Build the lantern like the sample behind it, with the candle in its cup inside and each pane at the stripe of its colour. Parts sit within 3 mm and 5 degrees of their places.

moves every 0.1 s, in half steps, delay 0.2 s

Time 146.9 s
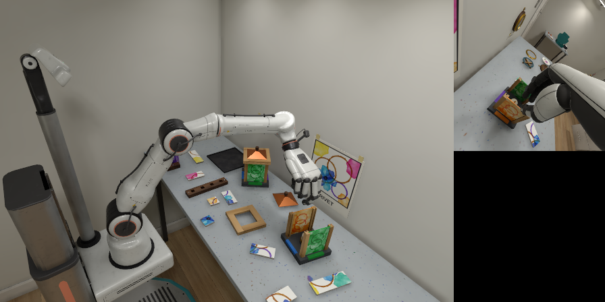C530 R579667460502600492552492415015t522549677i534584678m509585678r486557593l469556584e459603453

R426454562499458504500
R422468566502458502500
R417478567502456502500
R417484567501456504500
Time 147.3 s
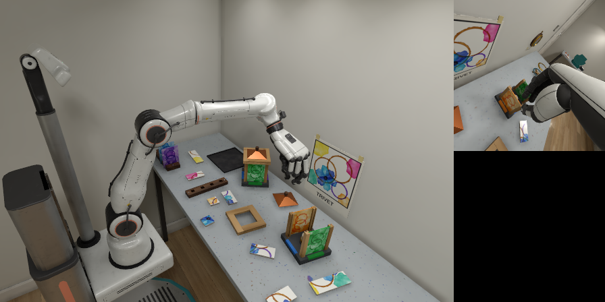C530 R566653472502600492577493437015t522548677i534584678m509585678r486557594l470556585e442594448

R417492567503458505500
R415498568503458505500
R417504567503458505500
R417506569503458505500
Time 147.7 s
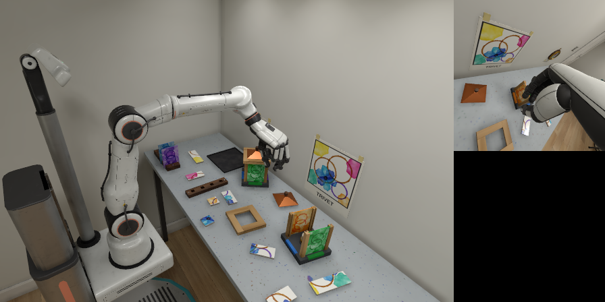C530 R548650487503600493594495466015t522548677i534584678m509585678r486557594l470556585e425589442

R417508569503456505500
R419510567503456505500
R419514567503458505500
R419516567503458505500
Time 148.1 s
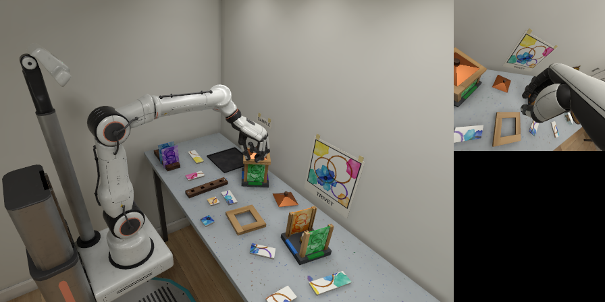C530 R529651503503600494600497499015t522548677i534584678m509585678r486557594l470556585e414587436

R417518569503456505500
R419518567503458505500
R421520567503458505500
R419522569503456505500
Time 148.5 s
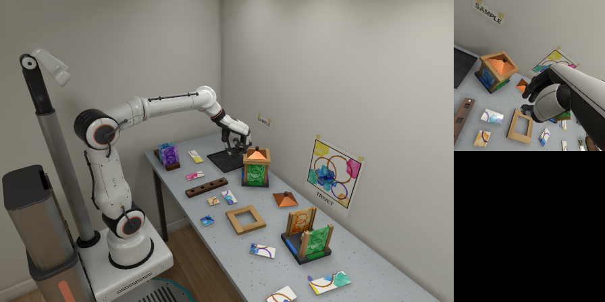C530 R511654518503600495595499531015t522548677i534584678m509585678r486557594l470556585e409588430

R421522567503458505500
R421520567503458505500
R419522567503456505500
R421522567503458505500
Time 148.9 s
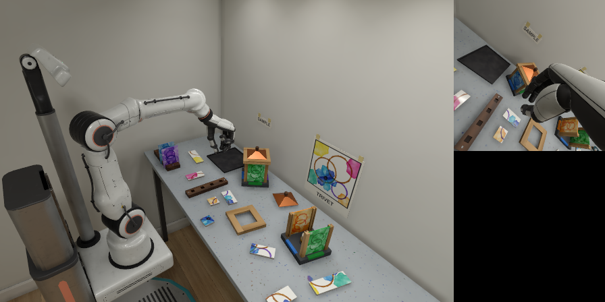C530 R494659533503600496580500560015t522548677i534584678m509585678r486557594l470556585e408588428

R421522567503458505500
R419522569503456505500
R419522569503456505500
R421520567503458505500
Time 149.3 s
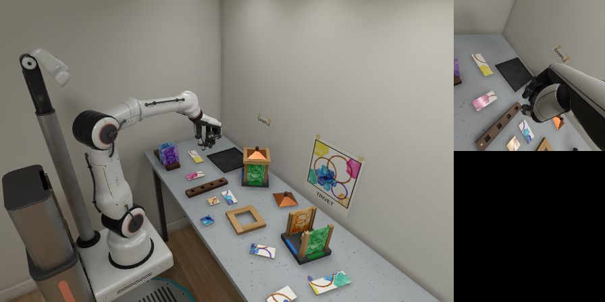C530 R476664548503600496556501583015t522548677i534584678m509585678r486557594l470556585e410588430

R421522567503458505500
R421522567503456505500
R419522569503456505500
R421522569503458505500
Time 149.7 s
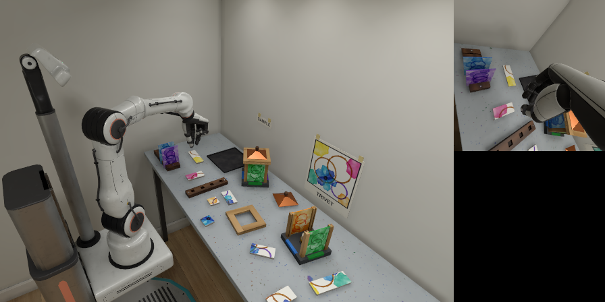C530 R458669563503600497526502597015t522548677i534584678m509585678r486557594l470556585e414587437

R419522569503458505500
R419522569503456505500
R419522569503456505500
R424522566503458505500
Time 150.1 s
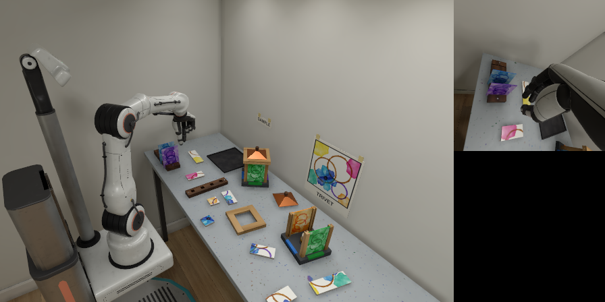C530 R441673579503600498493502600015t522548677i534584678m509585678r486557594l470556585e417589450

R426524564503460505500
R431524559503462505500
R450526542503472505500
R469526525501480504500
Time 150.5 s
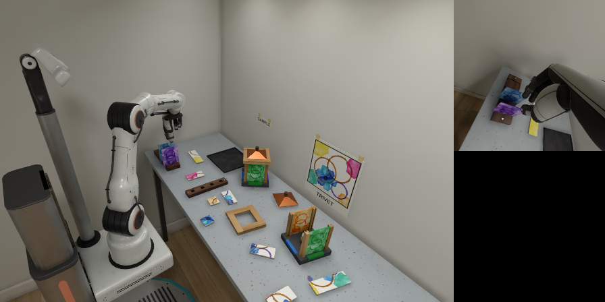C530 R423678594502600500461501592015t522548677i534584678m509585678r486557594l470556585e419594466

R488516508
R498506502502498502500
hold
hold
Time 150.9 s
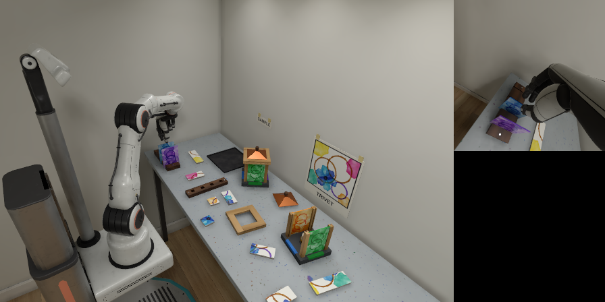C530 R415684600501600500446501584015t522548677i534584678m509585678r486557594l470556585e419598475

hold
hold
R502496498
hold
R503498496
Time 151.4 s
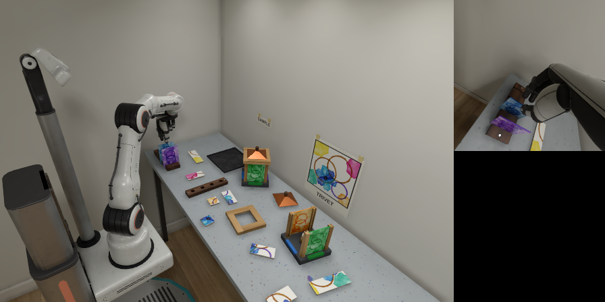C530 R415684600501600501446500584015t522548677i534584678m509585678r486557594l470556585e419598475

hold
R500498498
hold
R500504498
R500516498
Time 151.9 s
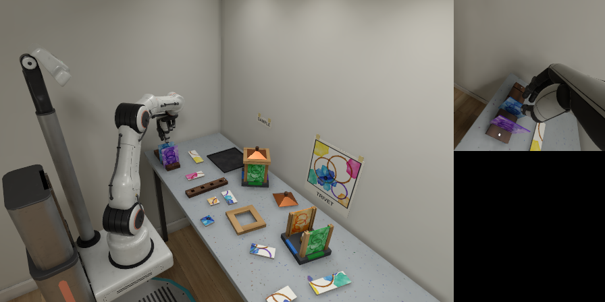C530 R416684600501600501446500584015t522548677i534584678m509585678r486557594l470556585e420598475

R500526498
R499532496
R499528496t499505500i500495500m500494500
R500518498
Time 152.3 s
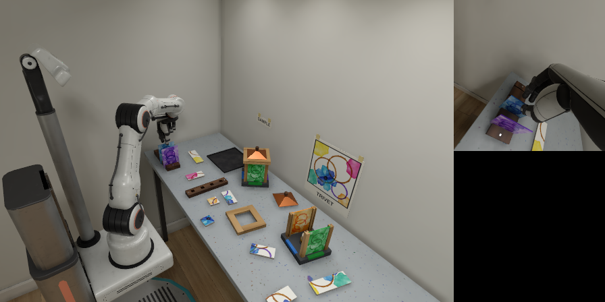C530 R416688601501600501446500584015t522548677i534584678m509585678r486557594l470556585e420598476

R500508498t500505500i500495500m500494500
Rt500505500i500495500m500494500
Rt500504500i500495500m500494500
Rt500505500i499495500
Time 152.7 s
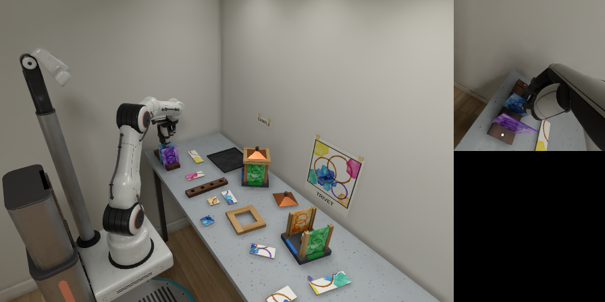C530 R416692600501600500446500584004t521554677i534579678m509578678r486557594l470556585e420599477

Rt501505498i499498499m500498498r500500499l500500499
Rt501511496i498497498m500496497r500500496l500500496
Rt502516494i498494497m499493496l501500496
Rt501514495m499493496r500500496l501501496
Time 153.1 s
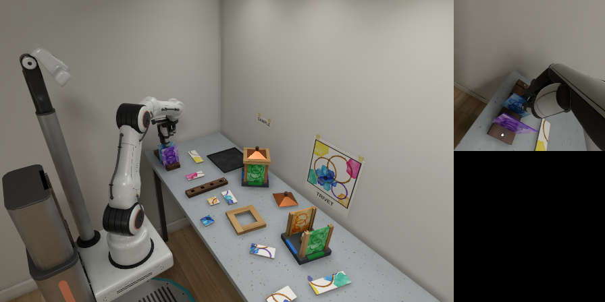C530 R416692600501600501446500584000t521555677i534576678m509576679r486557593l470556584e420599477

R501498496t502514495i499493497m499492496r500500496l501501496
R501486496r500501496
R500464498r500501496l500501497
R500436498500504500500r500501496l500501497
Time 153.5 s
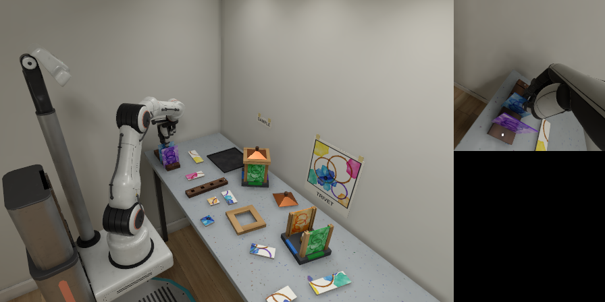C530 R416692600501600500446500584000t521556676i533576678m509576678r486557587l470557579e420599477

R501412496500510500500
R505396493500514498500t501514495i498493498r500501496l500501497
R510388488500520498500
R518392479500522500500
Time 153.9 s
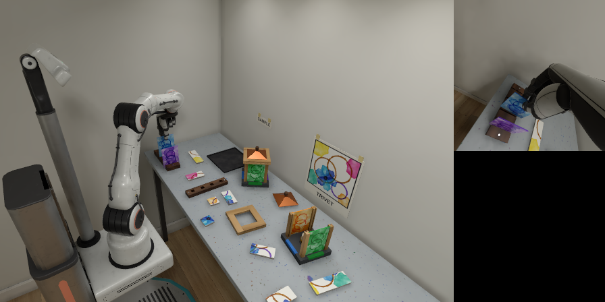C530 R416677600501600501451499587000t521557676i534576678m509576678r486558583l470558575e419597473

R526394470500522500500r499502498l500501498
R537404460500522498500
R550414448500522498500
R560432437500520500500
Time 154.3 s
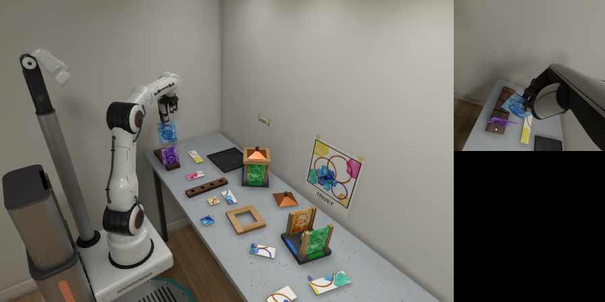C530 R421653595501600501466499594000t521556676i533576678m509575678r486559580l469559572e418593464

R567448430498522500500
R572464425498522498500
R575476422498522498500
R577488418498520498500
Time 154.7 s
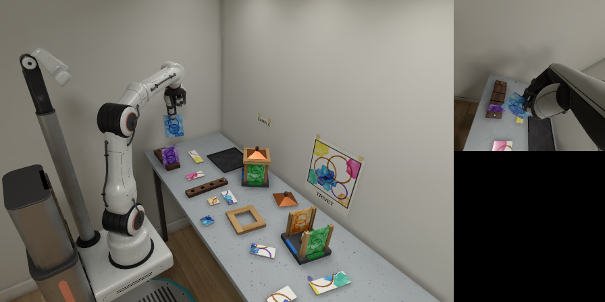C530 R435639581501600502483498598000t521556676i533576678m509575678r485560579l469560572e417589451

R579494418498522498500
R579496418498522500500
R579498418498522500500
R581500419498522498500
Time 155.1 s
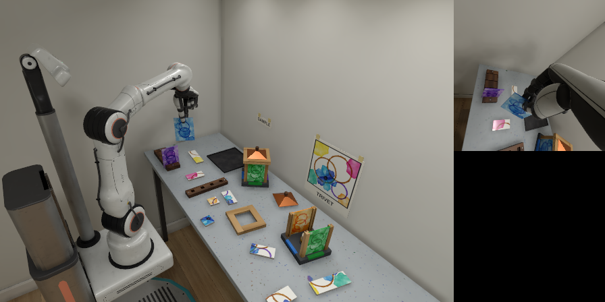C530 R451637564502600503500497600000t521556676i533576678m509575678r485560579l469560572e414588437

R579500418498522498500
R579502418498522498500
R579504418496520497500
R579506420496520497500
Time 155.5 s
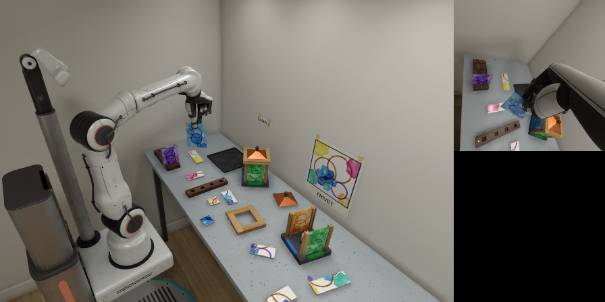C530 R469636546502600503517496599000t521556676i533576678m509575678r485560579l469560572e408588428

R579506418498522498500
R579506418498522498500
R581506419498522498500
R579508420498522500500
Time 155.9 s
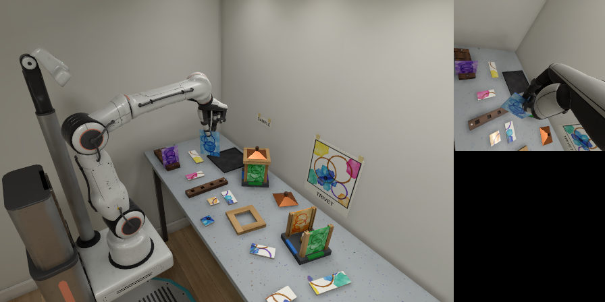C530 R486637529503600503533496594000t521556676i533576678m509575678r485560579l469560572e403588425

R579510420498522500500
R581510419498522498500
R579508420498522498500
R581508419498524498500
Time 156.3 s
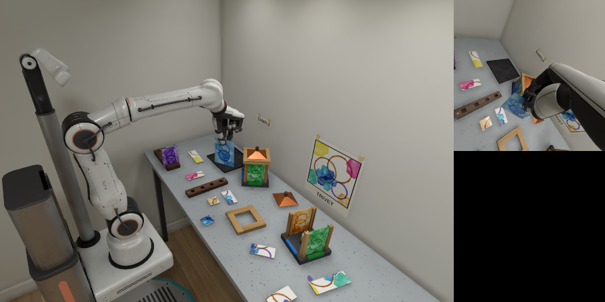C530 R503639511503600503548495588000t521556676i533576678m509575678r485560579l469560572e401588427

R581510419498524498500
R579512418498522498500
R579510420498522498500
R579510420500522498500
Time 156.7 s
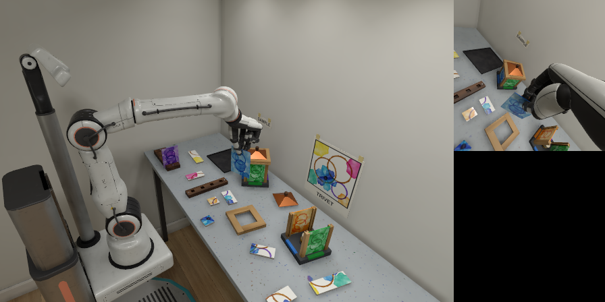C530 R521640494504600503563495578000t521556676i533576678m509575678r485560579l469560572e403588431

R579512420500522498500
R581512417498522498500
R579510418498522498500
R579508420500524498500
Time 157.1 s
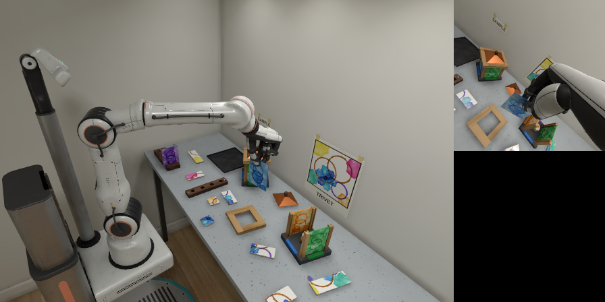C530 R538642476505600504575494566000t521556676i533576678m509575678r485560579l469560572e410587434

R579508420500524498500
R577512422500522498500
R579514420498522498500
R574522424498522498500
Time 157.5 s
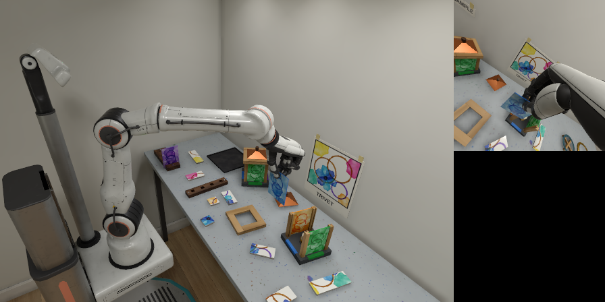C530 R555644459505600504585494552000t521556676i533576678m509575678r485560579l469560572e422588434

R567530432500520498500
R549536450500516498500
R527534474498512498500
R508524491
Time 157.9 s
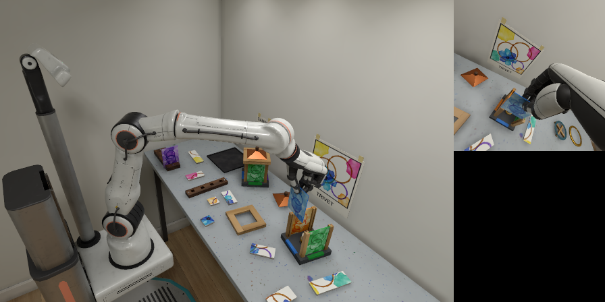C530 R571649443505600504592494538000t521556676i533576678m509575678r485560579l469560572e435590432

R500512498498502498500
hold
hold
R498498502
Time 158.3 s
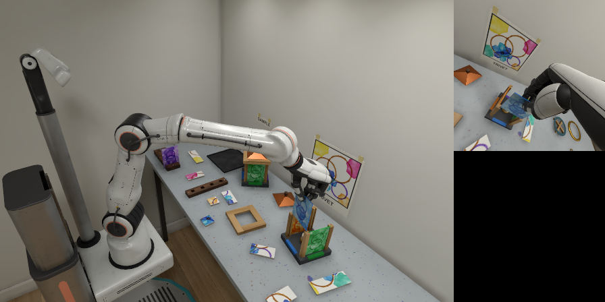C530 R573654441506600503594493535000t521556676i533576678m509575678r485560579l469560572e437591432

hold
hold
R496500501
hold
R498498502
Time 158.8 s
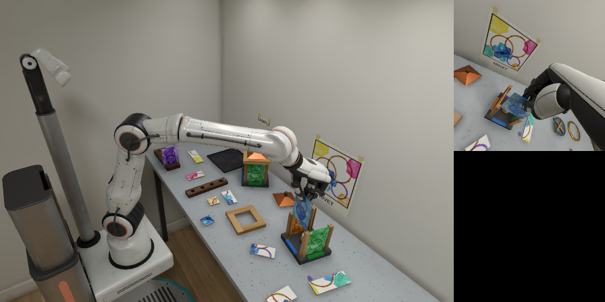C530 R573654441506600503594493535000t521556676i533576678m509575678r485560579l469560572e437591432

hold
hold
hold
R496500499500498498500t500514496i499494498r500501500
R496502499
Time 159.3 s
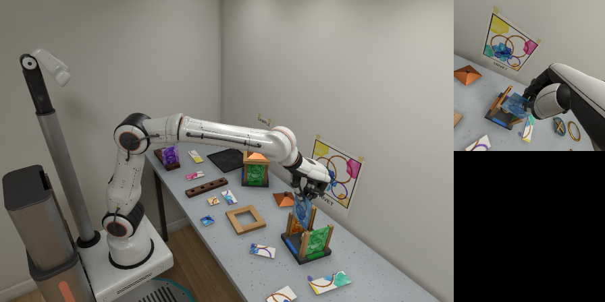C530 R573654441506600503594493535000t521556676i533576678m509575678r485560579l469560572e437591432

R496506499500498498500
R498508500
R498508500
R498508500
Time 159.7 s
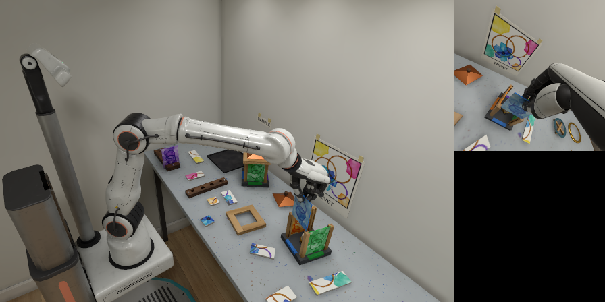C530 R573655441507600503593492536000t521557677i534576678m509576678r486561580l469560572e436591432

R498508500
R498508500
hold
hold
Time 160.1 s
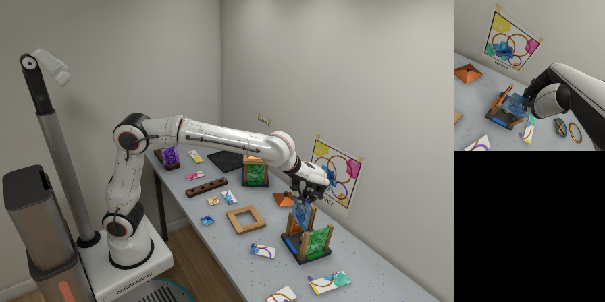C530 R573657441508600503593492536000t521557677i534576678m509576678r486561580l469560572e436591432

hold
R498516502
R498536502
R498562500
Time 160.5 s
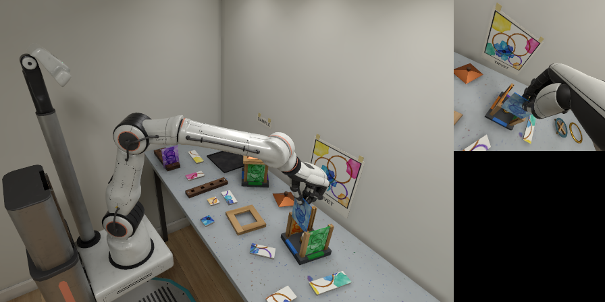C530 R573658441508600503593492536000t521557677i534576678m509576678r486561580l469560572e436591432

R498580500502500500500
R498588500
R498576500
R498552500
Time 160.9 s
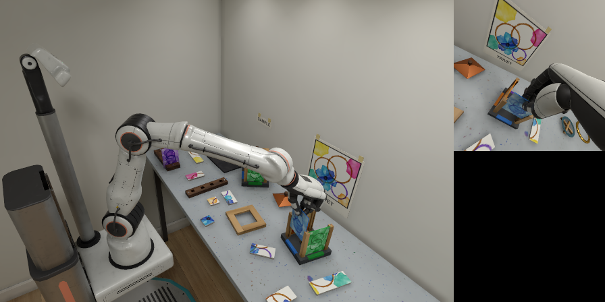C530 R573673441507600504593492536000t521557677i534576678m509576678r486561580l469559572e438591431

R498534500
R496522499
R496516499t500510496i499495498m500494497
R498508500500498500500t500504499i500498499m500498499
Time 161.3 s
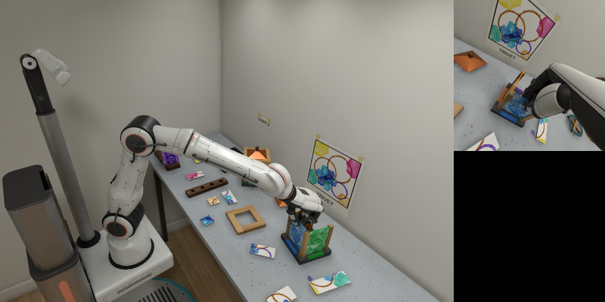C530 R573685441507600504593492536000t521557677i534576678m509576678r486561580l469559572e441592431

Rt500499500i500501500m500501500
Rt500499500i500502500
Rt500499500i500502500m500502500
Rt500498500i500502500m500502500
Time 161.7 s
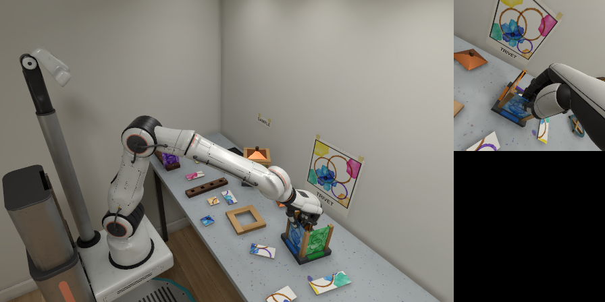C530 R573687441507600504593492537001t521555677i534577678m509577678r486561580l469559572e442593431

Rt500495500i500505500m500506500r500499502l500499502
Rt500494500i500506500m500507500r500496505
Rr500497509l501497507
Rm500502500r500499506l501498504
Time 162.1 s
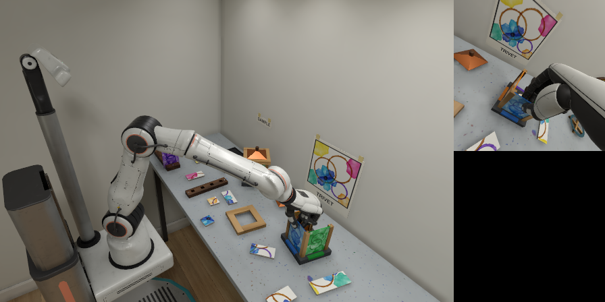C530 R573686441507600504593492537008t521551677i534581678m509581678r486560581l468559573e442593431

R498486500r500500504l501498508
R498464500r500500503
R498434502498496500500r500500503l501499506
R495410505498490500500r500500503
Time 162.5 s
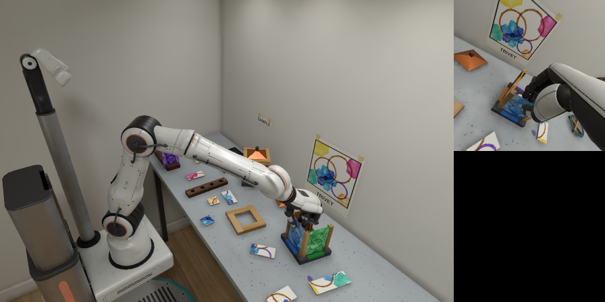C530 R573685441507600504593492537015t521548677i534585678m509585678r486557588l469556581e442592431

R483400515498484500500r500500503
R469402527498480500500
R454414545500476500500r500500502
R439430560500474502500
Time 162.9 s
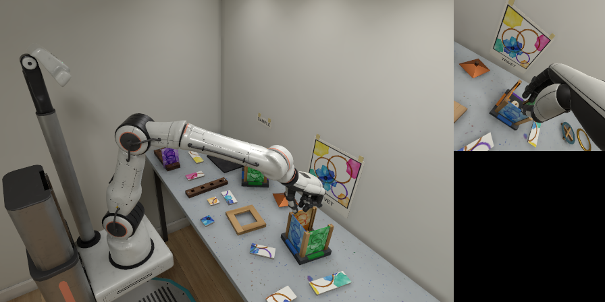C530 R570666443507600503589492545015t521548677i534585678m509585678r486557593l470555585e437591431

R429448569498474502500
R422462576498474502500
R420476575500476502500
R417486579499476504500
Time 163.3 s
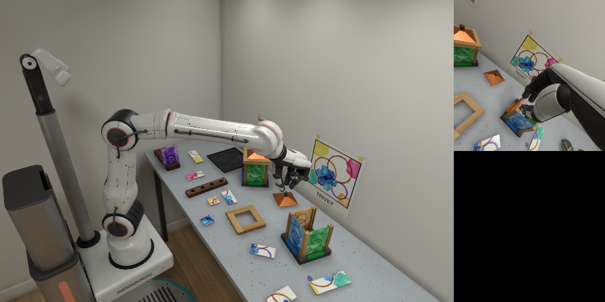C530 R557652456507600503579493561015t521548677i534585678m509585678r486557594l470555585e428589433

R419492579499474504500
R419498581500474502500
R417502581500474502500
R415506579500474502500
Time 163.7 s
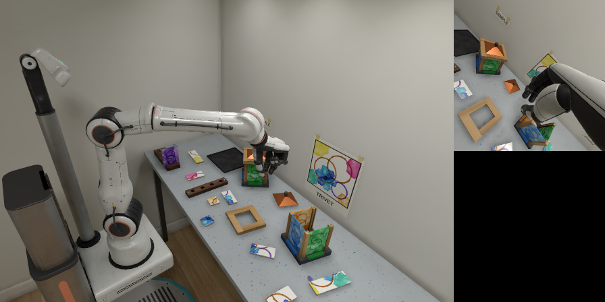C530 R542649471506600502568494573015t521548677i534585678m509585678r486557594l470555585e416588434

R420510577502476502500
R419512579501474504500
R419514579499474504500
R420516575500476502500
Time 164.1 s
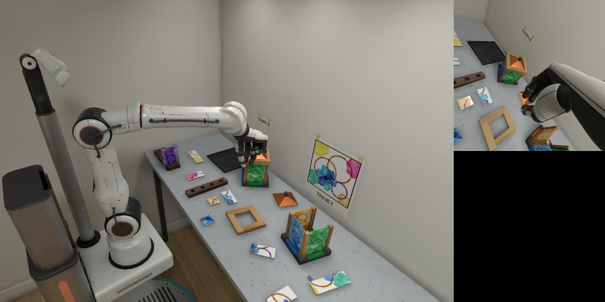C530 R522650491506600502551495586015t521548677i534585678m509585678r486557594l470555585e407588433

R420518575502476502500
R422520576502474502500
R422522578502474502500
R419522579500476502500
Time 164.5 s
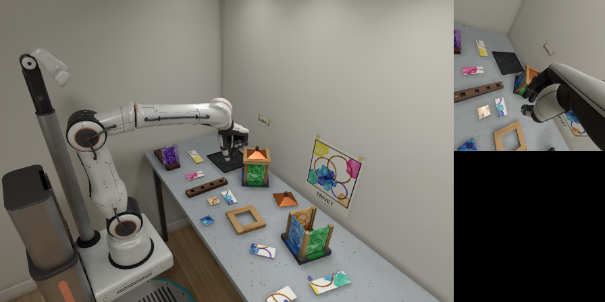C530 R505654508505600502535497594015t521548677i534585678m509585678r486557594l470555585e402588429

R420522577500476502500
R420522575502474502500
R420524575502474502500
R422522576502476502500
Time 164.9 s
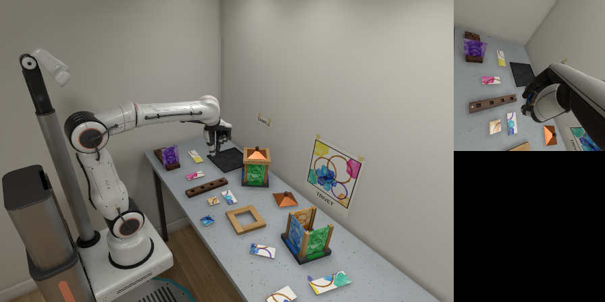C530 R487658525504600501516499599015t521548677i534585678m509585678r486557594l470555585e403588427

R422522578502476502500
R422522578501476504500
R420522575501474504500
R422522576504474503500
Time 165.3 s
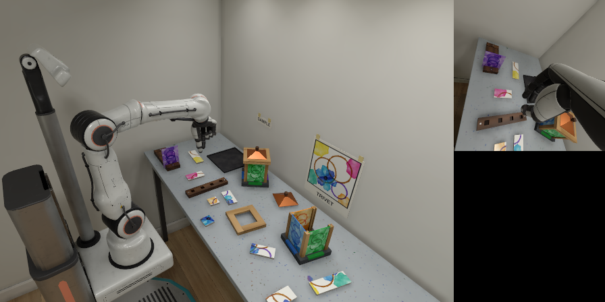C530 R470663542504600500498500600015t521548677i534585678m509585678r486557594l470555585e408588429

R420522577504476503500
R422524576502476502500
R422522576502476502500
R422522576502476502500
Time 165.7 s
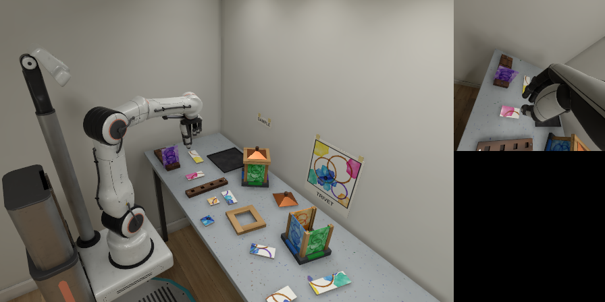C530 R453668559503600500479501598015t521548677i534585678m509585678r486557594l470555585e414587437

R420524575504476503500
R424526574504476503500
R429532569502476502500
R437542560501478504500
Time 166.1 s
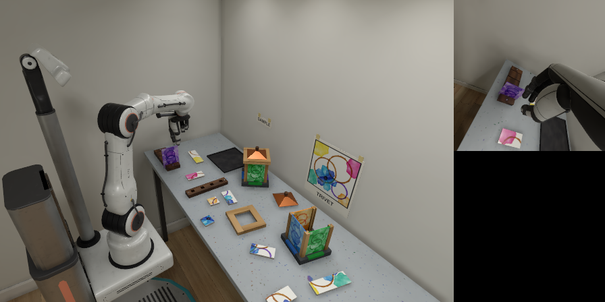C530 R435673576502600500461501592015t521548677i534585678m509585678r486557594l470555585e418589450

R454544543503484505500
R476538522504490503500
R493522507504494501500
R500510500
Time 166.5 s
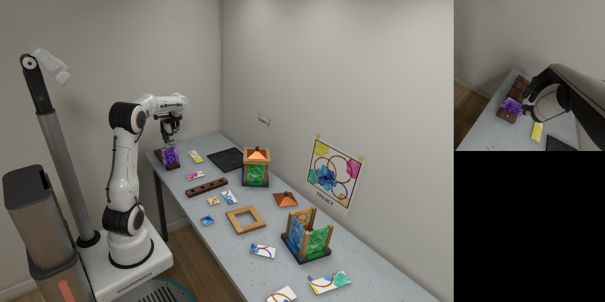C530 R423682588501600499448501585015t521548677i534585678m509585678r486557594l470555585e420593464

R500502498502500502500
hold
hold
hold
